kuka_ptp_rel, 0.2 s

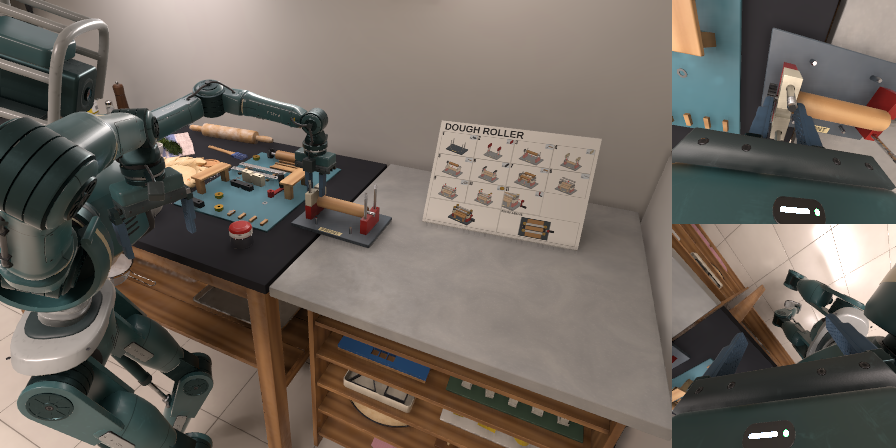R joints 152 40 -104 140 -38 76 -36, 199 -120 1133, 0 -1 -100, -84 -54 1, 110. L joints 106 39 -114 73 -74 81 79, 562 277 990, -1 0 -100, 76 -65 -1, 30. Torso joints 404. Base. Camera 365 -841 1573, 19 83 -52, 97 -22 0

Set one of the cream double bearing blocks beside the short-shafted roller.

L: GRIP(34.6)
